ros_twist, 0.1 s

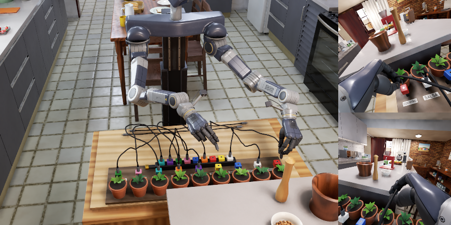R 762 76 251, 41 58 -71, 89 -6 46, 0, tips 15 39 124, 23 49 125, 7 56 126, -10 42 58, -22 41 52. L 750 373 158, 21 -28 -94, -98 -10 -19, 0, tips 15 -37 124, 23 -49 125, 7 -54 126, -10 -42 58, -22 -41 53. Base. Camera 1816 -194 1125, -82 7 -56, 9 100 -2

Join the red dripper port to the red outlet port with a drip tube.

right_twist: {linear: {x: 0.000, y: 0.000, z: 0.000}, angular: {x: 0.00, y: 0.00, z: 0.00}}
right_gripper: {position: 0.000}
right_thumb: {thumb_x: 0.000, thumb_y: 0.000, thumb_z: 0.000}
right_index: {index_x: 0.000, index_y: 0.000, index_z: 0.000}
right_middle: {middle_x: 0.000, middle_y: 0.000, middle_z: 0.000}
right_ring: {ring_x: 0.000, ring_y: 0.000, ring_z: 0.000}
right_little: {little_x: 0.000, little_y: 0.000, little_z: 0.000}
left_twist: {linear: {x: 0.002, y: -0.030, z: -0.006}, angular: {x: -0.07, y: 0.01, z: -0.02}}
left_gripper: {position: 0.000}
left_thumb: {thumb_x: 0.000, thumb_y: 0.000, thumb_z: 0.000}
left_index: {index_x: 0.000, index_y: 0.000, index_z: 0.000}
left_middle: {middle_x: 0.000, middle_y: 0.000, middle_z: 0.000}
left_ring: {ring_x: 0.000, ring_y: 0.000, ring_z: 0.000}
left_little: {little_x: 0.000, little_y: 0.000, little_z: 0.000}
cmd_vel: {linear: {x: 0.000, y: 0.000}, angular: {z: 0.00}}
